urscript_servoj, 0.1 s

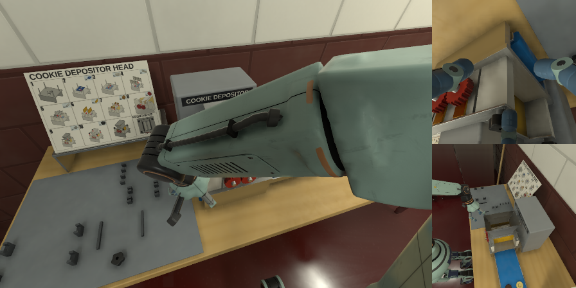R joints -38 -4 123 -34 51 33, 337 153 984, 29 -20 -93, 87 45 17, 68, tips 0 -42 147, 36 21 146, -33 27 147. Torso joints 184. Base. Camera 53 188 1437, 68 -21 -70, -29 -96 0
servoj([-0.6566, -0.0712, 2.1449, -0.6006, 0.8929, 0.5689])
rq_move(133)
set_thumb([0.000, -0.042, 0.147])
set_index([0.036, 0.021, 0.146])
set_middle([-0.033, 0.027, 0.147])
set_torso([0.184])
set_base([0.000, 0.000, 0.0000])

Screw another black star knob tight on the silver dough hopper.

servoj([-0.6427, -0.0742, 2.1136, -0.5675, 0.9158, 0.5288])
rq_move(84)
set_thumb([0.000, -0.041, 0.146])
set_middle([-0.074, 0.041, 0.140])
set_base([0.000, 0.000, -0.0004])
